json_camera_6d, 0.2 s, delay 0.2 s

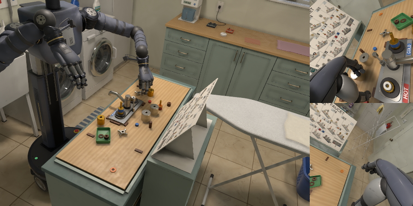R -313 -95 952, -12 80 58, 83 41 -39, 96, tips 15 -12 123, 21 106 124, 4 106 125, -13 107 122, -28 104 102. L -75 -76 1458, -13 81 58, -36 -58 73, 45, tips 15 -17 125, 24 -76 126, 7 -77 126, -10 -40 66, -22 -39 59. Base. Camera 1774, 12 -80 -58
{"right": {"position": [-0.313, -0.095, 0.952], "rotation": [0.547, -0.434, 0.716, 0.828, 0.407, -0.386], "gripper": 0.096, "thumb": [0.015, -0.012, 0.123], "index": [0.021, 0.106, 0.124], "middle": [0.004, 0.106, 0.125], "ring": [-0.013, 0.107, 0.122], "little": [-0.028, 0.104, 0.102]}, "left": {"position": [-0.075, -0.076, 1.458], "rotation": [-0.924, 0.117, -0.363, -0.360, -0.581, 0.730], "gripper": 0.045, "thumb": [0.015, -0.017, 0.125], "index": [0.024, -0.076, 0.126], "middle": [0.007, -0.077, 0.126], "ring": [-0.010, -0.040, 0.066], "little": [-0.022, -0.039, 0.059]}, "base": [0.000, 0.000, 0.000]}

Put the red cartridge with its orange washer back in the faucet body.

{"right": {"position": [-0.312, -0.095, 0.952], "rotation": [0.547, -0.434, 0.716, 0.828, 0.407, -0.386], "gripper": 0.096, "thumb": [0.015, -0.012, 0.123], "index": [0.021, 0.106, 0.124], "middle": [0.004, 0.106, 0.125], "ring": [-0.013, 0.107, 0.122], "little": [-0.028, 0.104, 0.102]}, "left": {"position": [0.016, -0.065, 1.452], "rotation": [-0.825, 0.239, -0.511, -0.549, -0.548, 0.631], "gripper": 0.045, "thumb": [0.015, -0.017, 0.125], "index": [0.024, -0.077, 0.126], "middle": [0.007, -0.077, 0.126], "ring": [-0.010, -0.040, 0.066], "little": [-0.021, -0.039, 0.059]}, "base": [0.000, 0.000, 0.000]}
